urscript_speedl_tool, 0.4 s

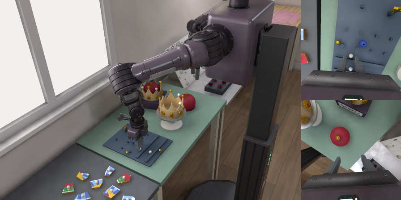R 219 784 1480, 0 100 0, -19 0 98, 66. L -100 922 1047, 0 100 0, 46 0 89, 24. Base. Camera 966, -3 54 84, 100 5 0

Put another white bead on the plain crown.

speedl(in_tool([0.000, 0.000, 0.000, 0.00, 0.00, 0.00]), a=5) # right
rq_move(103) # right
speedl(in_tool([0.001, 0.001, 0.042, 0.01, 0.02, -0.02]), a=5) # left
rq_move(199) # left
set_base([0.000, 0.000, 0.000])
